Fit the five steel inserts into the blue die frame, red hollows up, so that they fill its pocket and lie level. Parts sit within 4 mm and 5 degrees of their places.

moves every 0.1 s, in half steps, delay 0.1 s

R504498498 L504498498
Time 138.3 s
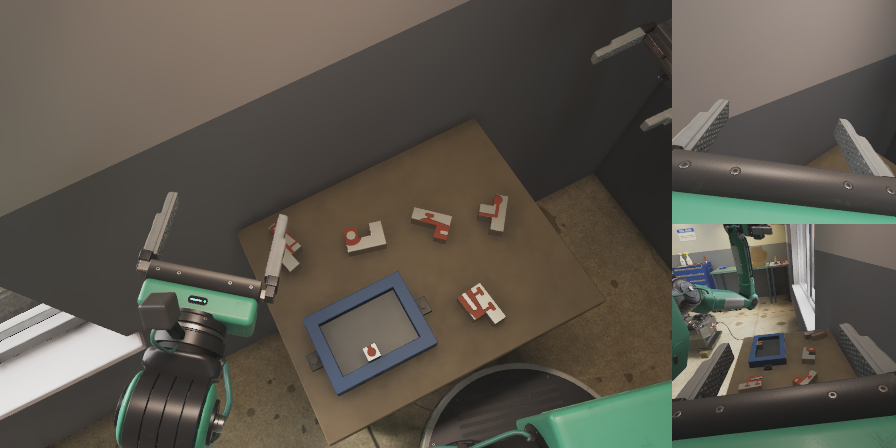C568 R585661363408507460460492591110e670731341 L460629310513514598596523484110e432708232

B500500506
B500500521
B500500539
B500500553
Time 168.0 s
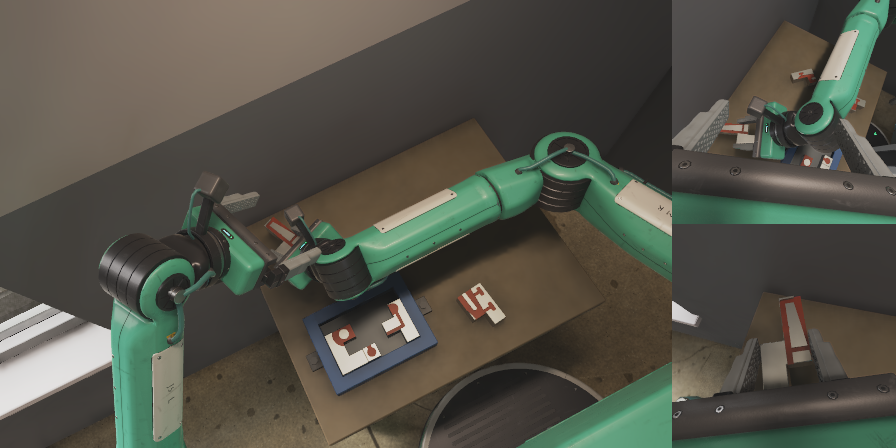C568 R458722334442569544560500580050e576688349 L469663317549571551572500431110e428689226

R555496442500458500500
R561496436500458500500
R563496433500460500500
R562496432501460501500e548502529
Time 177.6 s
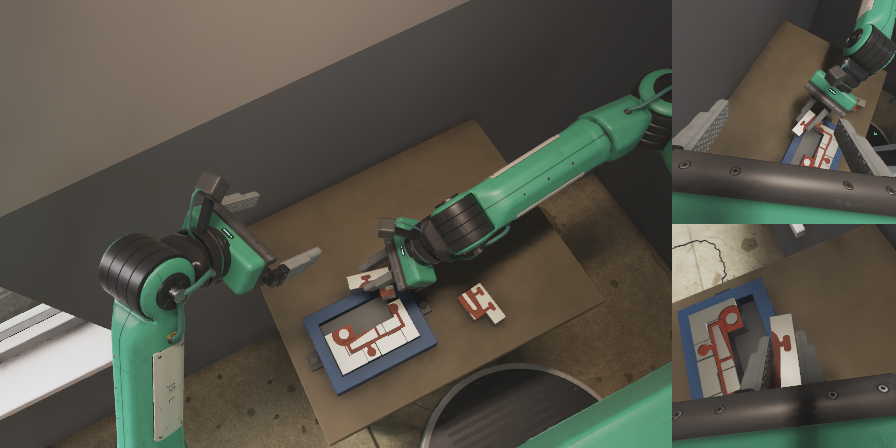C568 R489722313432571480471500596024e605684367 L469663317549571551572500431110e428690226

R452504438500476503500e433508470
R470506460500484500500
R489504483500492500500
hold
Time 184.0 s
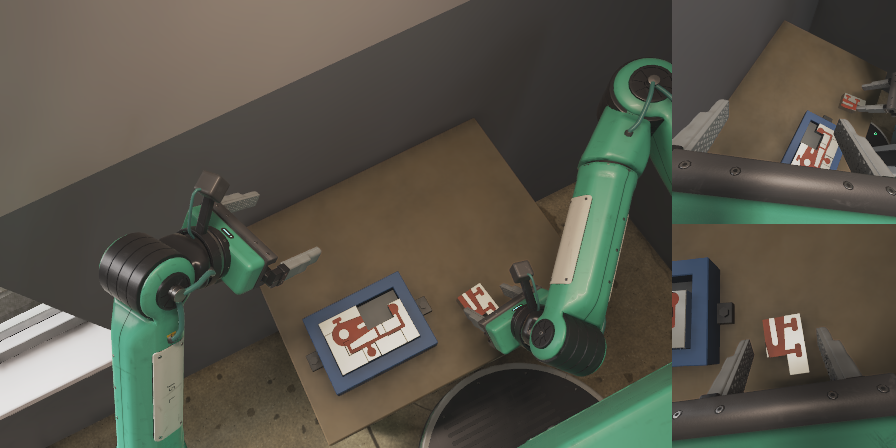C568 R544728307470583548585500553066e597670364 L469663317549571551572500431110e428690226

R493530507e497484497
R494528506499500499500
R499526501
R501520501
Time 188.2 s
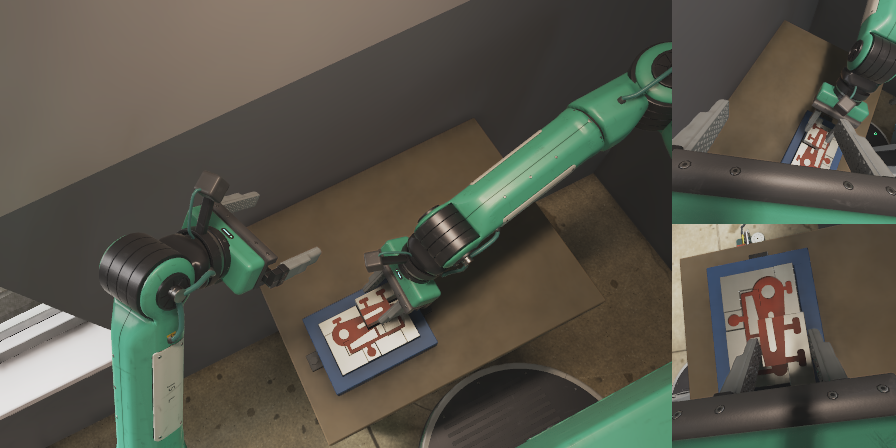C568 R496724306449583476457500590050e603666366 L469663317549571551572500431110e428689226

R504496499
R504498499
R504500499
R503500497
R503500497
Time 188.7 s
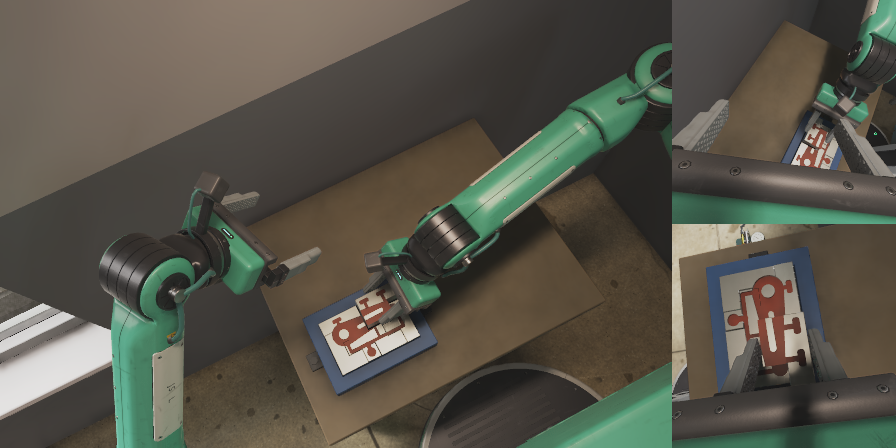C568 R496725306449583476457500590050e603666366 L469663317549571551572500431110e428689226

R504502499
R504504499
R503506500
R503506500
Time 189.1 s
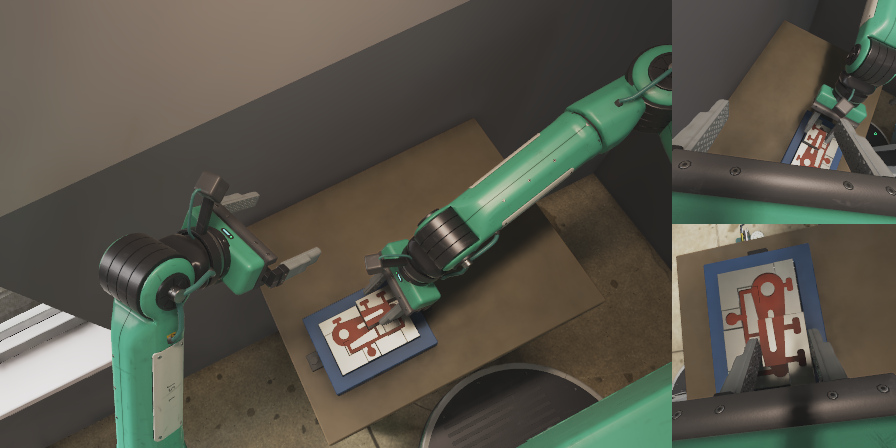C568 R496727306449583476457500590050e603667366 L469663317549571551572500431110e428689226

R504504499
R504504499
R504506499
R504506499
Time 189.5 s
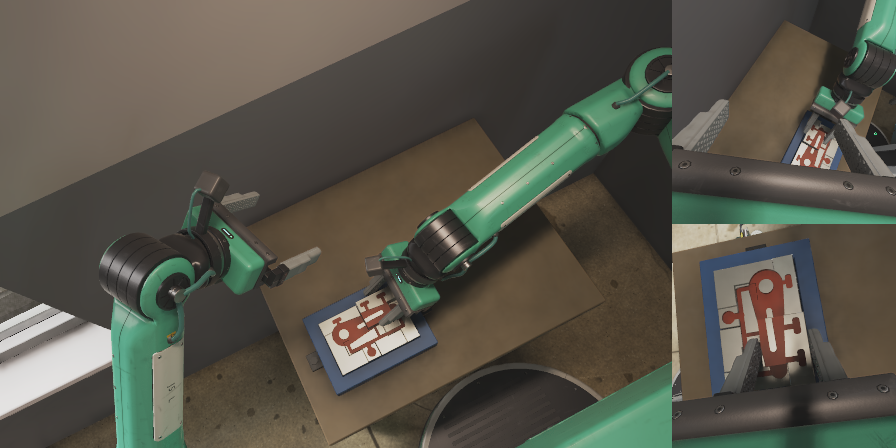C568 R496730306449583476457500590050e602669366 L469663317549571551572500431110e428689226

R504506499
R503502500
R503498500
hold
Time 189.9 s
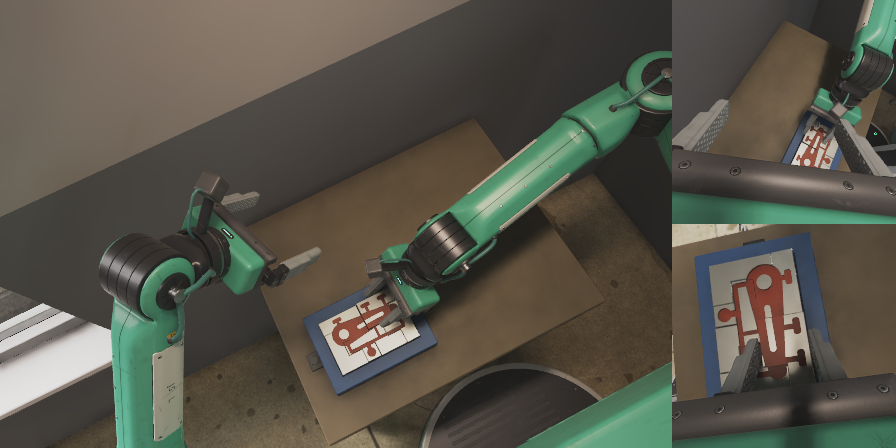C568 R496732306449583476457500590050e602670366 L469663317549571551572500431110e428689226

hold
R503498497500500500510
R503498497500500500508
hold
hold
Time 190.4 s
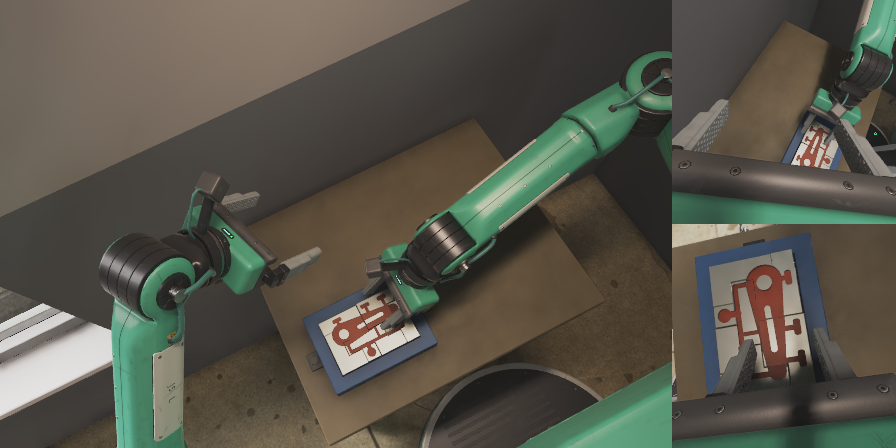C568 R496732306450583476457500590058e602670366 L469663317549571551572500431110e428689226

hold
R503498500
hold
hold
R501484499
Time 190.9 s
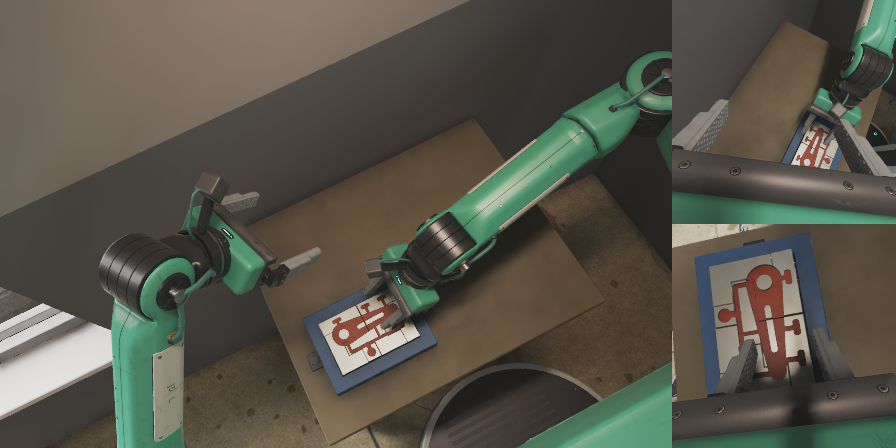C568 R496732306449583476457500590058e602670366 L469663317549571551572500431110e428690226

R503468500500500500540
R508464500501500501540
R514470503501500501540
R524462510
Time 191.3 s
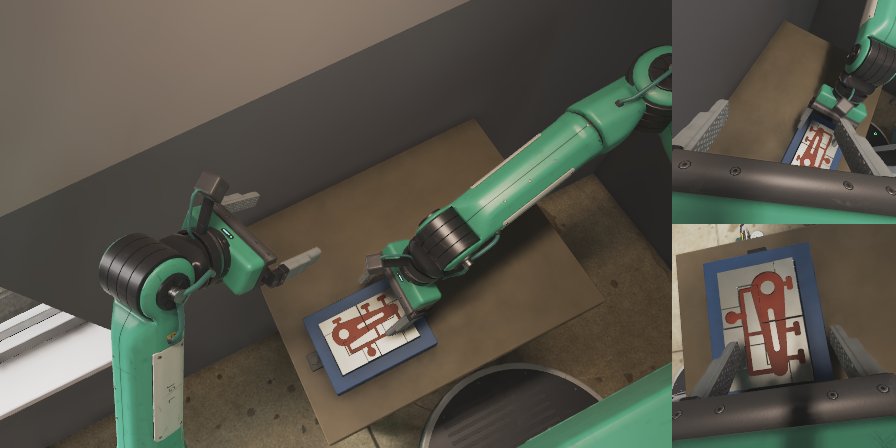C568 R497726306449583476457499590110e604667366 L469663317549571551572500431110e428690226

R534450515
R538446516e539466509
R538446516
R528458512
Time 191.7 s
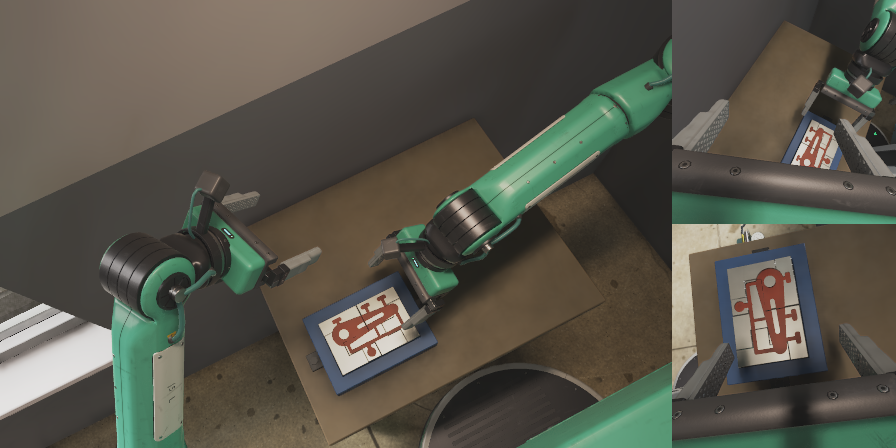C568 R504715310449583476457499590110e612660368 L469663317549571551572500431110e428689226

R520474506
R510488502
hold
hold
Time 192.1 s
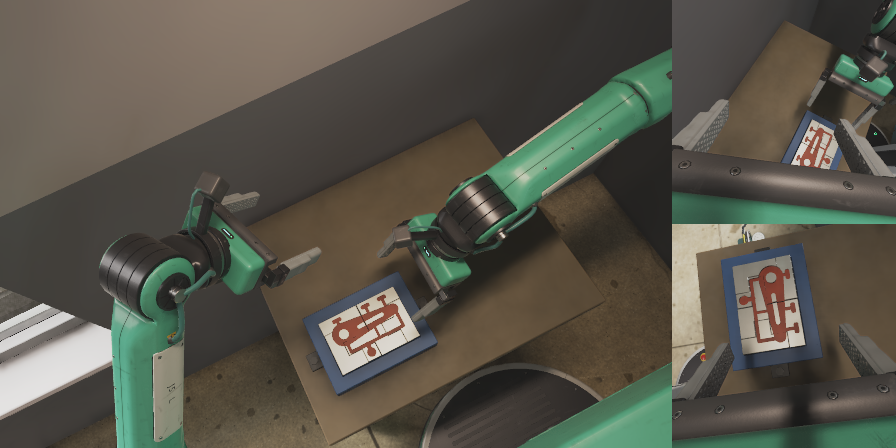C568 R507712310449583476457499590110e615658369 L469663317549571551572500431110e428689226

hold
hold
hold
hold
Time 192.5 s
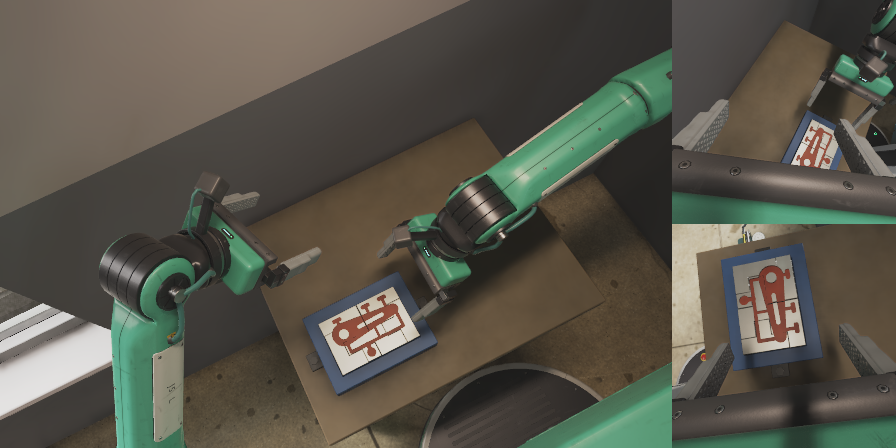C568 R507712310449583476457499590110e615658369 L469663317549571551572500431110e428689226

R503498500
hold
hold
hold
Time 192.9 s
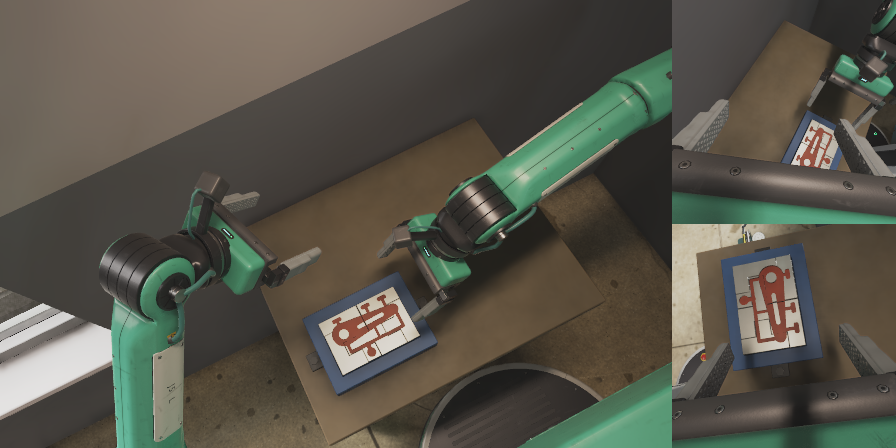C568 R507712310449583476457499590110e615658369 L469663317549571551572500431110e428689226

done
